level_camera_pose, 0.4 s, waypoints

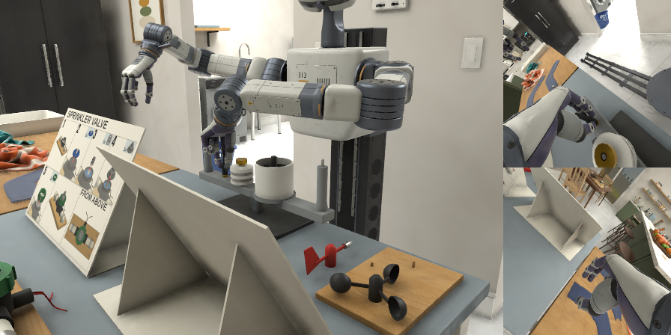R -351 164 1293, 0 100 0, -61 0 -79, 37, tips 15 21 124, 24 73 125, 7 73 125, -10 40 66, -22 39 59. L -79 305 1048, 0 100 1, 45 1 -89, 8, tips 15 -34 124, 23 -57 126, 6 -58 125, -10 -42 56, -22 -41 51. Camera 417, -1 29 96, 100 3 0
R412541573500600500439500421037t500500500i500500500m500500500r500500500l500500500 L480576512500600501545501411008t500500500i500500500m500500500r500500500l500500500

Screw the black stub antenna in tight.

R412541573500600500439500421038t499499500i501501500r500501500 L480576512500600500552500415017t500506500i500493500m500494500r500501501l501500501
